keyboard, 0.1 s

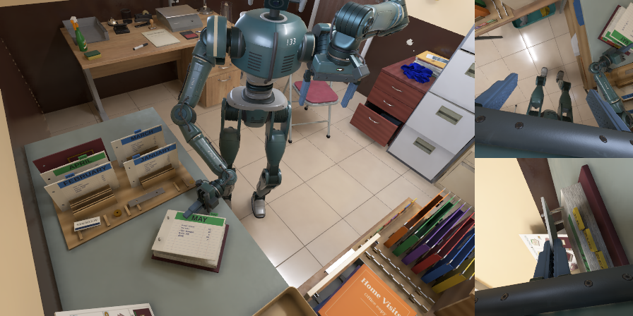R -109 816 483, -65 9 -76, 13 99 1, 3. L 268 399 608, 0 100 0, -100 0 -4, 110. Base. Camera 889, 6 73 69, 100 -8 0

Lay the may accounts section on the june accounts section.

R> a1 f3 x3
